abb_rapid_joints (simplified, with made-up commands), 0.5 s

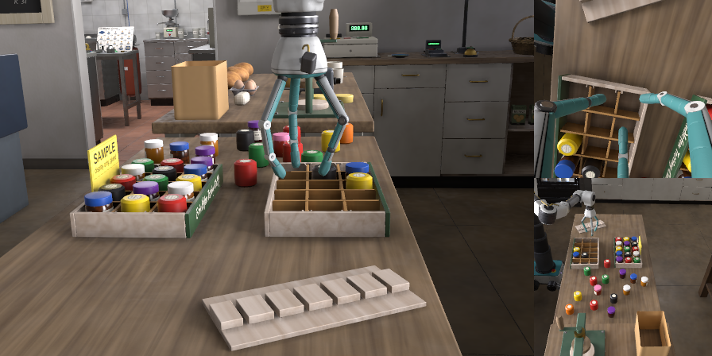R joints 73 49 -87 120 75 -87 85, 496 -174 112, 0 0 -100, 97 -25 0, 61, tips 0 -37 199, 32 18 199, -32 19 199. Torso joints 461. Base. Camera 404 737 351, 15 -95 -27, -99 -15 -3
MoveAbsJ [73.0,49.5,-86.9,120.2,74.9,-87.2,85.5], v10, fine, tool0;
g_MoveTo 61.1;
Set_thumb [0.0,-37.2,199.4];
Set_index [32.1,18.2,199.4];
Set_middle [-31.6,18.7,199.2];
Set_torso [461.3];
Set_base [0.0,0.0,0.0];

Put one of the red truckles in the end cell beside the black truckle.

MoveAbsJ [72.8,50.1,-86.8,120.1,75.0,-86.7,84.9], v150, fine, tool0;
g_MoveTo 61.2;
Set_thumb [0.0,-36.7,199.5];
Set_index [31.9,17.8,199.5];
Set_middle [-32.0,18.8,199.2];
Set_base [9.0,-66.0,-0.1];
